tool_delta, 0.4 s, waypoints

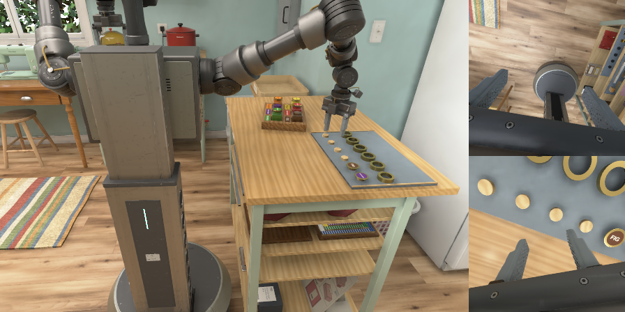R 381 457 1016, 0 100 0, 64 0 -77, 57. L -548 208 1400, 0 100 0, 100 0 6, 110. Base. Camera 1390, 0 49 87, 100 -1 0

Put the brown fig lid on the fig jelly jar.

R442619532500500500500 L500500500 B500500500
